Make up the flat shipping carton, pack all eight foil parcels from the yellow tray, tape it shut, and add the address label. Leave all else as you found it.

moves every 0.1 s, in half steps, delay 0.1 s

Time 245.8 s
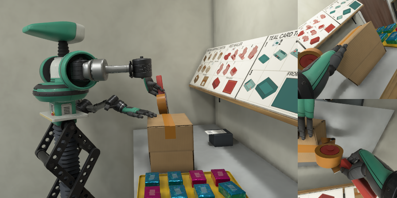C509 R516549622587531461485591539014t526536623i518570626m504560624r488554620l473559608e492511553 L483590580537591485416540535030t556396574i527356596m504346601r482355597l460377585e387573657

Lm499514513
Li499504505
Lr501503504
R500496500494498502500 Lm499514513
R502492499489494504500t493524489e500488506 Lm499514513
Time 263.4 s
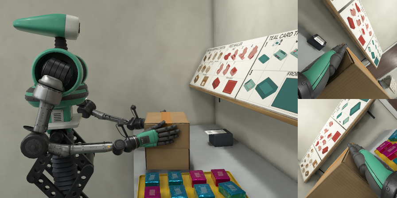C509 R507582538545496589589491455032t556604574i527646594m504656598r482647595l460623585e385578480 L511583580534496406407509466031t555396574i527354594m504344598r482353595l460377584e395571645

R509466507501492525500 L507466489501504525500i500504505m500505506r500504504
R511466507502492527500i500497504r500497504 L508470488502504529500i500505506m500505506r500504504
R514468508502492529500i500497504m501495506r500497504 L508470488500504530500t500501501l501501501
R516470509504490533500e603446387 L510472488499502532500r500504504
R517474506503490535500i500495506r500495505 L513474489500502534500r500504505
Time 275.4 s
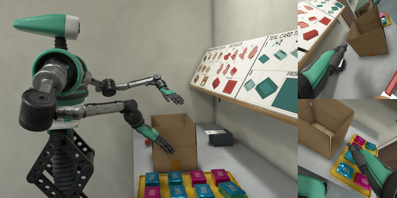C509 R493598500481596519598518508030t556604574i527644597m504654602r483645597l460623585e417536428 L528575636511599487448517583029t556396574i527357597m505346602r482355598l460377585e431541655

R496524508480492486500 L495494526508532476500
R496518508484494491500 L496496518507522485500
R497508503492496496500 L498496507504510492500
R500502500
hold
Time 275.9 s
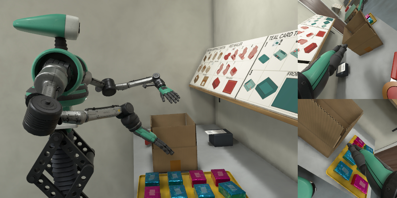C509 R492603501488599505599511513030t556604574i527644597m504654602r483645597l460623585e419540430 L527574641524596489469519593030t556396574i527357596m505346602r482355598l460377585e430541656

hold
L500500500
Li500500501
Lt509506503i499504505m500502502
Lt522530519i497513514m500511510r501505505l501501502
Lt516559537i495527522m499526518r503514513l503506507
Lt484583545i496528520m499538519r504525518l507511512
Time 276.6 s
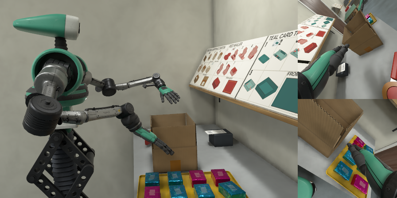C509 R492603501488599505599511512030t556604574i527644597m504654602r483645597l460623585e419540430 L527574641524596489469519593038t572412585i525365606m505354609r483358601l461378586e431541656

Lt446586532m500534512r504531518l509512512
Li499513506l508512510
Lt465530500m500508501r501512505
Lt486512497l502505503
Lt492505498
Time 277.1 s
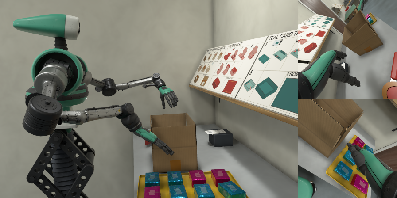C509 R492603501488599505599511512030t556604574i527644597m504654602r483645597l460623585e419540430 L527574641524596489469519593096t521508624i521393624m504393625r487392621l471395601e431541656

Lr500501500
hold
Lt499501500
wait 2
Rt510492504i499495505m500497502
Rt523467520i497488512m500487511r501494506l501499502
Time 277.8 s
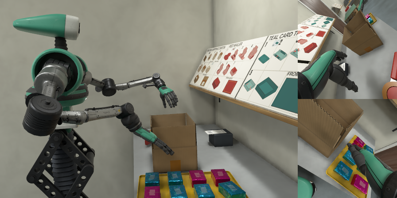C509 R492603501488599505599511512030t557603575i527643598m504653603r483645597l460623585e419540430 L527574641524596489469519593096t515513623i521394624m504393625r487393622l472396602e431541656

Rt514438538i495473522m500472518r502484514l503497504
Rt480415544i496473519m500466518r504473519l507491510
Rt441415530m500473511r504471517l510485514
Rt450448513i499486506m500482505l508488510
Rt466472499m500489502r501489504
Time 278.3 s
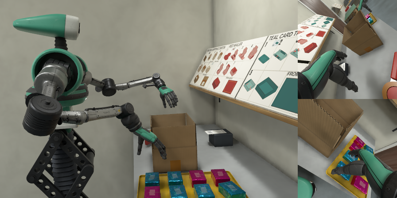C509 R492603501488599505599511512093t537505626i522612621m504614624r487614619l469611597e419540430 L527574641524596489469519593096t515512623i521394624m504393625r487393622l472396602e431541656

Rt488489497m500494501l502496503
Rt494494498
Rl501497502
Rl500499501 B501500499
B506497489
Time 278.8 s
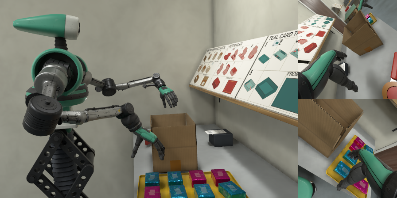C509 R492603501488599505599511512096t515488623i521606624m504606625r488607621l472604602e419540430 L527574641524596489469519593096t515512623i521394624m504393625r487393622l472396602e431541656

B514493471
B521489457
B524488452
B521490458
B513494472
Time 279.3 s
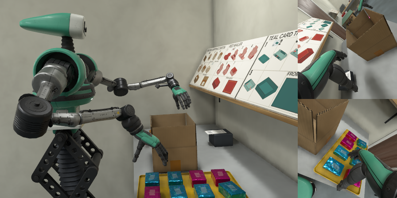C509 R496603485489599507599512499096t515488623i521606624m504606625r488607621l472604602e414540425 L549574620522596486481519596096t515512623i521394624m504393625r487393622l472396602e451541648

hold
hold
hold
hold
hold
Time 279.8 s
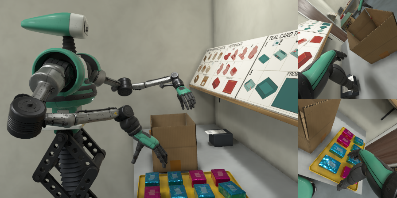C509 R494602482489599507599511496096t515488623i521606624m504606625r488607621l472604602e412540424 L551573615522596485485519597096t515512623i521394624m504393625r487393622l472396602e459540644

hold
hold
hold
hold
hold
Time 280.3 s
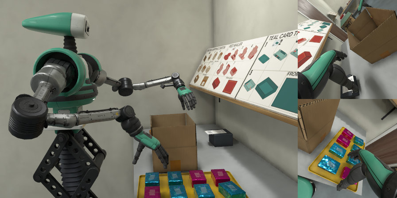C509 R495603482489599507599511496096t515488623i521606624m504606625r488607621l472604602e412540424 L552574615522596485485519597096t515512623i521394624m504393625r487393622l472396602e459541644

R536504489498500501500t500505501i500490502m500495500r500494500l501496502
R571506478t500510502m500489500r500489500l501492504
R596506471497500499500t500508501i500491501m500488500r500487500l501491505
R607508466495500498500t500506500i500495500m500495500r500494500
R611508467495500498500t499504500i500496500m500495500r500496500
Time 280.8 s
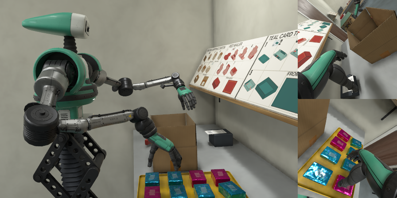C509 R514605476489599505599512496082t516497625i521594625m504595625r488594621l473594607e422550429 L552574614522596485485519597096t515512623i521394624m504393625r487393622l472396602e459541644

R613508466495500498500t499504500m500497500
R611510465495500498500t500506501i500497500
R603514468t500501500i500499500
R573528477497502497500t500503500i500498500m500499500
R536542489t500509500i500495500m500497500
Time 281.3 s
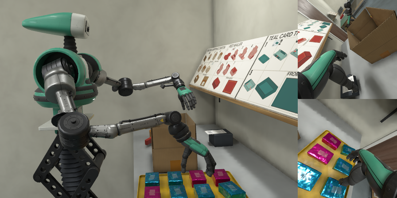C509 R540608468489599502599511496074t515502625i521591625m504592625r488593621l473594607e439556440 L552574614522596485485519597096t515512623i521394624m504393625r487393622l472396602e459541644

R512530493t500499500i500501500m499500500
R501512497m500501500
hold
hold
hold
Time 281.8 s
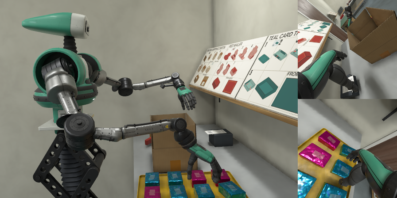C509 R543613467490599501599510496075t515502625i521591626m504592625r488593621l473594607e442558443 L552574615522596485485519597096t515512623i521394624m504393625r487393622l472396602e459541644

hold
hold
R499500498
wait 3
R501514502500494500500
R504530505500490500500
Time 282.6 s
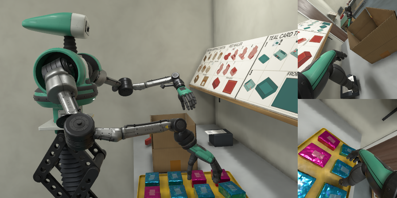C509 R543614467490599500599510497075t515502625i521591625m504592625r488593621l473594607e442558443 L552574614522596485485519597096t515512623i521394624m504393625r487393622l472396602e459541644

R502540506
R501544504500496500500
R501542502
R500530500
R500516500
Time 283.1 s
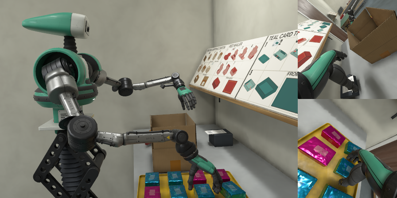C509 R543625468489599500599511501075t515502625i521591625m504592625r488593621l473594607e443560447 L552574614522596485485519597096t515512623i521394624m504393625r487393622l472396602e459541644

hold
hold
hold
Rt500503500i500495500m500495500r500494500l500490502
hold
Rm500495500r500494500l500492501
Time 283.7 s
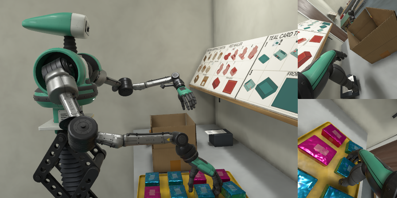C509 R543626468490599500599510501069t515504625i521588625m504588625r488588621l473586609e443561447 L552574614522596485485519597096t515512623i521394624m504393625r487393622l472396602e459541644

Rt500502500i500495500m500495500r500495500l500495500
Rt500503500m500495500r500495500l500495500
Ri500495500m500495500r500495500l500495500
Rt500503500i500495500m500495500r500495500l500495500
Rt500503500i500495500m500495500r500495500l500495500
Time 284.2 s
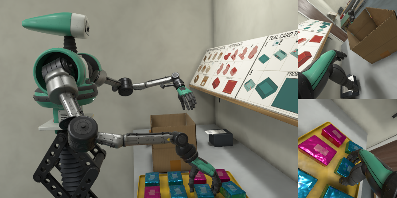C509 R543626468490599500599510501059t515507625i521581626m504581625r488581621l473578609e443561447 L552574614522596485485519597096t515512623i521394624m504393625r487393622l472396602e459541644

Ri500495500m500495500r500495500l500495500
Rt500499500i500495500m500495500r500495500l500495500
Rt500502500i500499500m500500499r500496500l500501500
Rt500508500i500499500m500500499
Rt500514499i500498499m500499499r500499500l500502500
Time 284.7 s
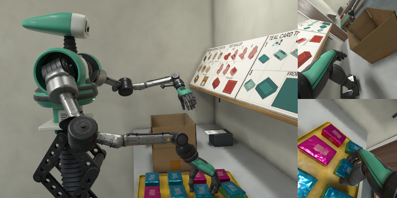C509 R543626468490599500599510501056t515507625i521577626m504577625r488575622l472575609e443561447 L552574614522596485485519597096t515512623i521394624m504393625r487393622l472396602e459541644

Ri500496499
Rt500513499i500493499m500495500l500498500
Rt499511499i500492499
Rr500497500l500498500
hold
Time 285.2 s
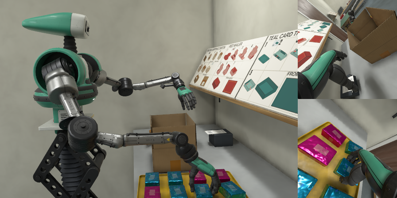C509 R543626468490599500599510501052t516509624i521577625m504576625r488575622l472574609e443561447 L552574614522596485485519597096t515512623i521394624m504393625r487393622l472396602e459541644

Rt499512499
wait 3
R498480501
R497444503500498500500
R496412517498492501500
R492394535498480501500
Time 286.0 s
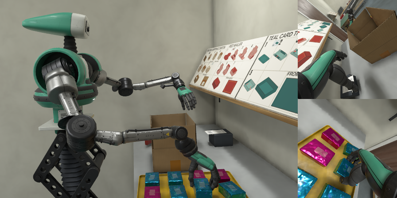C509 R543618468490599500599510502052t515509624i521577625m504576625r487575622l472573609e442559445 L552574614522596485485519597096t515512623i521394624m504393625r487393622l472396602e459541644

R489390551498472501500
R488390560496468501500
R485394568497464503500
R484396572497460503500
R485404580497458503500
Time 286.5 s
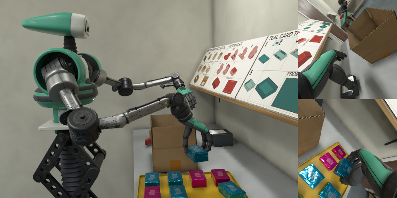C509 R540586485491599493594511533052t515509624i521577625m504576625r487575622l472573609e448552442 L552574614522596485485519597096t515512623i521394624m504393625r487393622l472396602e459541644

R486412588495456504500
R486422599496452506500i500494500m500496499r500497499
R484432606496448506500
R486440610498446505500
R486446612500442504500
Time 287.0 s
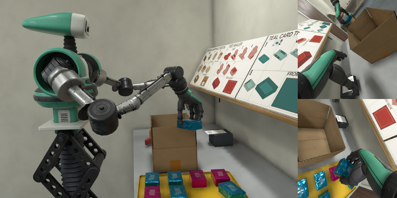C509 R536566512492599485568517571052t515509624i521576626m504576625r487575622l472573609e464547453 L552574614522596485485519597096t515512623i521394624m504393625r487393622l472396602e459541644

R485460614500438506500
R483478620498438507500
R483500620498440505500
R486522616497444503500
R487534603497452503500
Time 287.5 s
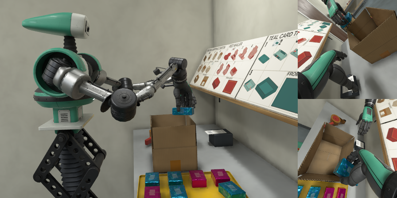C509 R532562540496598480523521595052t515509624i521576626m504576625r487575622l472573609e475542471 L552574614522596485485519597096t515512623i521394624m504393625r487393622l472396602e459541644

R488532583498462501500
R492522552500476500500
R497510520500490500500
R499502503
hold
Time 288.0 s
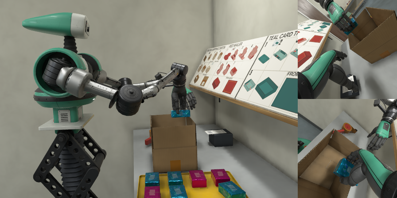C509 R531568556500597477498523597052t515509624i521576626m504576625r487575622l472573609e479540486 L552574615522596485485519597096t515512623i521394624m504393625r487393622l472396602e459541644

hold
R501530497
R500564496
R502586493
R502594493
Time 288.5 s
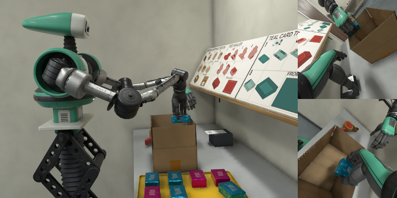C509 R531577555500597477498523597052t515509624i521576626m504576625r487575622l472573609e477543486 L552574615522596485485519597096t515512623i521394624m504393625r487393622l472396602e459541644

R501600491
R501600491
R502600493
R502598493t498513499r501497499
R502594493
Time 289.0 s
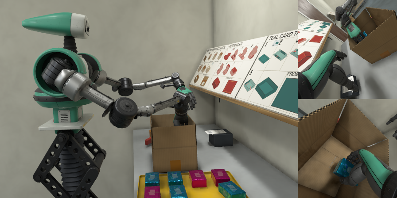C509 R531605553500597477498523597052t515509624i521576626m504576625r487575622l472573609e472552486 L552574614522596485485519597096t515512623i521394624m504393625r487393622l472396602e459541644

R500586494
R499566496
R499544498
R500520500
hold
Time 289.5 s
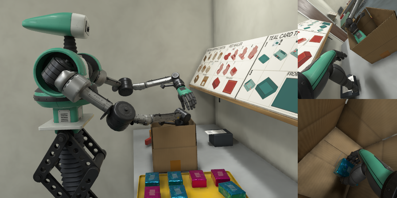C509 R531623552500597477498523597052t515509624i521576626m504576625r488575621l472573609e469556490 L552574615522596485485519597096t515512623i521394624m504393625r487393622l472396602e459541644

R500498500
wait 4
R501498502
Rt500513500r500498500
hold
hold
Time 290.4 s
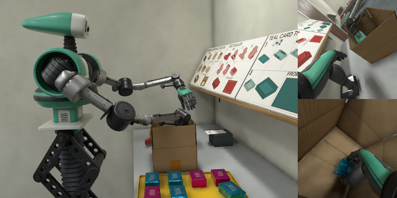C509 R532623553500597478498522597052t515509625i521576626m504576625r488575621l472573609e469556491 L552574614522596485485519597096t515512623i521394624m504393625r487393622l472396602e459541644

R499500498t500506499i500497499m500498499r500499500
R499502498t500500499i500499500m500499500r500500499
R500504500t500499500i500501500m500501500r500501500l500501500
Rt500499500i500502500m500502500r500502500l500502500
R498498501t500499500i500503500m500503500r500503500l500503500
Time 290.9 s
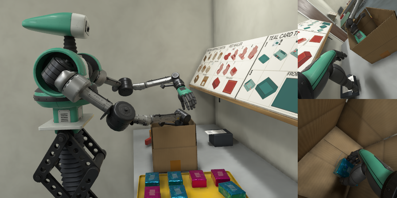C509 R532624553500597478498522597056t515506624i521577626m504577625r488576621l472574609e469556491 L552574614522596485485519597096t515512623i521394624m504393625r487393622l472396602e459541644

R498488501t500498500i500503500m500503500r500503500l500504500e505494492
R499454503t500494500i500511500m500511500r500512500l500513500
R500414504t500493500i500512500m500513500r500514500l500515499
R498386507t500496500m500510500
R498372507t500501500
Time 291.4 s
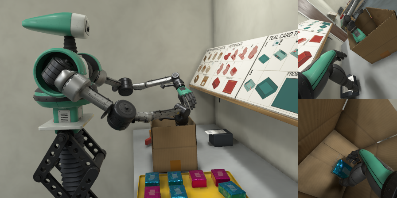C509 R531611553501597478498522597075t515500624i521590626m504590625r488590622l472589609e472553486 L552574615522596485485519597096t515512623i521394624m504393625r487393622l472396602e459541644

R497366510t500502500l500502499
R499366509l500502499
R503366503501504502500l500501500
R513374489503512501500l500500501
R537410452507532497500l500500501
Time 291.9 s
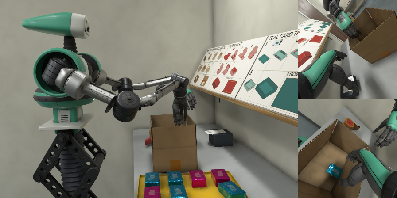C509 R532575555501598478501522598075t515502624i521592626m504592625r488592621l472593608e478542484 L552574615522596485485519597096t515512623i521394624m504393625r487393622l472396602e459541644

R562450415512552493500l500501500
R572484390514558493500e485504425
R570506384514558493500
R561526383511552496500
R551542385509548496500
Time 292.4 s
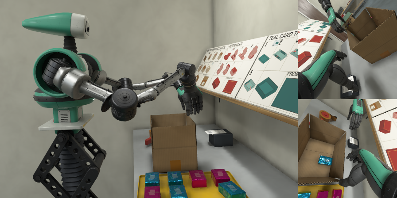C509 R548567530498600490547509588075t515502624i521592626m504592625r488592621l472594608e473544467 L552574614522596485485519597096t515512623i521394624m504393625r487393622l472396602e459541644

R545552387507544497500
R541558386506542498500
R536562386505542496500
R533568389503542497500
R530574393501542497500
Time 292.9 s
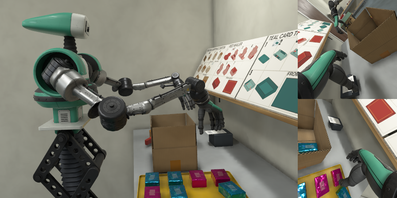C509 R560582499498600498579503562075t515502624i521592626m504592625r488592621l472594608e464549456 L552574614522596485485519597096t515512623i521394624m504393625r487393622l472396602e459541644

R530578397501540497500
R527584402500538496500
R523588412500536496500
R517584436500528496500
R509574462499518498500
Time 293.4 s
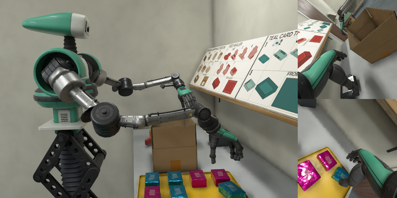C509 R567605473499600500595501530075t515502624i521592626m504592625r488592621l472594608e461553456 L552574614522596485485519597096t515512623i521394624m504393625r487393622l472396602e459541644

R504542483
R501514497
R501500502499500498500
hold
R500502500
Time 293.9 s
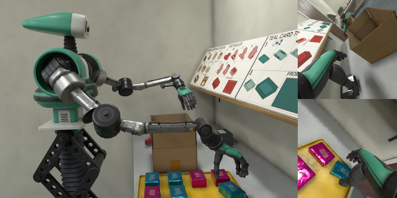C509 R568613469500600500597500525075t515502624i521592626m504592625r488592621l472594608e462553457 L552574615522596485485519597096t515512623i521394624m504393625r487393622l472396602e459541644

R501514502
R502528506
R500540506
R501544502500502500500
R500540500
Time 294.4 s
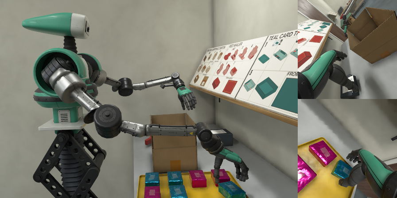C509 R568618470500600500597500525075t515502624i521592626m504592625r488592621l472594608e463554460 L552574614522596485485519597096t515512623i521394624m504393625r487393622l472396602e459541644

R500530500
R500516500
hold
hold
hold
hold
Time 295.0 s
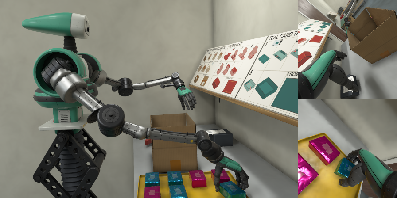C509 R568625470500600500597500524075t515502624i521592626m504592625r488592621l472594608e464554463 L552574614522596485485519597096t515512623i521394624m504393625r487393622l472396602e459541644

hold
Rt500506500i500496500m500495500r500494500l500497501
R498500501
Ri500496500m500495500r500495500l500494501
Rt500505500i500496500m500495500r500495500l500493501
Rt500505500i500496500m500495500r500495500l500494500
Rt500505500i500496500m500495500r500495500l500495500
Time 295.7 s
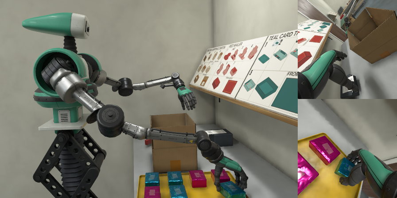C509 R568625470500600500597500524061t515509624i521586626m504585625r488584621l473585609e464555463 L552574614522596485485519597096t515512623i521394624m504393625r487393622l472396602e459541644

Rt500504500i500496500m500495500r500495500l500495500
Rt500499500i500496500m500495500r500495500l500494500
Ri500495500m500501500r500501500l500495500
Ri500495500m500501500l500495500
Ri500498500l500495500
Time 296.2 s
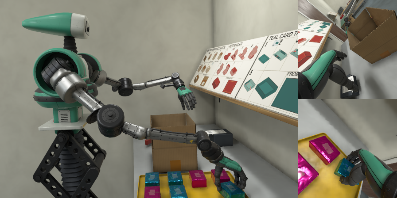C509 R568625470500600500597500524056t515509624i521580626m504580626r488580621l473578609e464555463 L552574614522596485485519597096t515512623i521394624m504393625r487393622l472396602e459541644

Rt500506500m500497500r500499500l499500500
Rt500511499i500497499m500496499r500499500l500502500
Rt501514499i499494499m500495499
Rt501512499r500499500
Rt501512499i500492499m500495499l500499500
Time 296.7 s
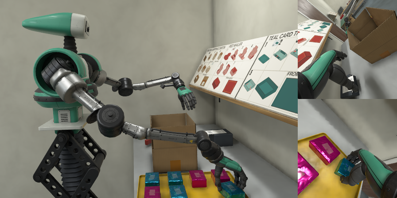C509 R568625470500600500597500524053t515512624i521580625m504580625r488581621l473577609e464555463 L552574614522596485485519597096t515512623i521394624m504393625r487393622l472396602e459541644

Rl500498500
Rr500499500
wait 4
R501476502500498500500
R500436504
R493404522500492500500e485488459
